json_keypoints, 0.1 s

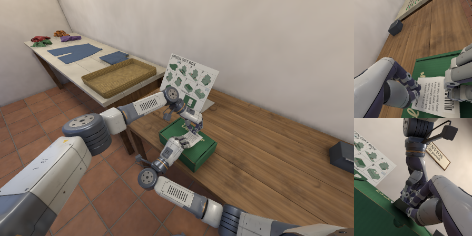R 501 -83 112, 55 -67 -50, 40 -32 86, 0, tips 14 40 124, 17 51 125, 4 50 124, -12 47 121, -27 49 109. L 550 -150 117, -5 -13 -99, 35 93 -14, 0, tips 14 -40 124, 22 -49 125, 4 -49 125, -13 -50 122, -27 -53 109. Base. Head -7 45. Camera 131 -11 640, 70 -9 -70, -12 -99 0
{"right": {"points": [435.1, -3.6, 172.3, 497.0, -80.2, 103.1, 505.0, -86.7, 120.3], "thumb": [14.4, 40.3, 123.7], "index": [16.7, 50.5, 125.1], "middle": [4.2, 50.2, 124.2], "ring": [-11.6, 46.7, 120.9], "little": [-27.0, 48.8, 109.5]}, "left": {"points": [556.1, -134.7, 236.1, 553.5, -141.0, 115.9, 546.6, -159.6, 118.7], "thumb": [13.8, -39.7, 123.8], "index": [21.8, -48.6, 125.0], "middle": [4.3, -49.5, 124.7], "ring": [-12.6, -50.5, 121.9], "little": [-27.3, -52.9, 109.3]}, "base": [0.0, 0.0, 0.000], "head": [-0.125, 0.781]}

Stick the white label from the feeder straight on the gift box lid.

{"right": {"points": [434.9, -3.4, 172.5, 496.9, -80.0, 103.3, 504.8, -86.5, 120.5], "thumb": [16.4, 56.8, 117.3], "index": [19.5, 36.2, 119.0], "middle": [4.4, 46.6, 122.3], "ring": [-11.5, 46.2, 120.5], "little": [-27.1, 48.8, 109.5]}, "left": {"points": [556.1, -134.0, 236.2, 553.7, -140.4, 116.0, 546.7, -159.3, 118.9], "thumb": [14.1, -44.4, 122.3], "index": [22.0, -49.9, 125.1], "middle": [4.3, -49.0, 124.6], "ring": [-12.6, -51.1, 121.8], "little": [-27.3, -53.2, 109.3]}}
